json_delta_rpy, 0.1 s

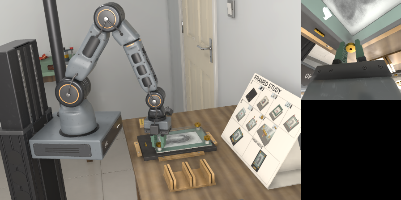R 373 20 52, 0 0 -100, 99 -14 0, 24. Base. Camera 643 -1324 711, -20 92 -33, 98 19 -8

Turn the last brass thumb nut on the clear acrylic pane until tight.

{"arm": {"grip": 0.42}}
